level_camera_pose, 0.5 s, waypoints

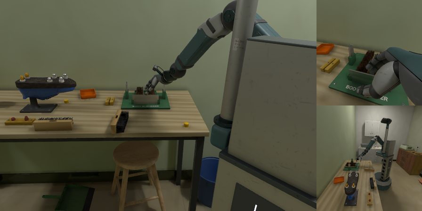R -49 412 1130, -64 77 3, -1 -4 100, 47, tips 15 16 125, 21 79 125, 4 77 125. Base. Camera 522, 1 40 91, 100 -2 0
R488603533436577503499496600047t500500500i500500500m500500500 B500500500

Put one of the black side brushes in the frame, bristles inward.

R502609500436577493500510600072t500487500i500511500m500514500
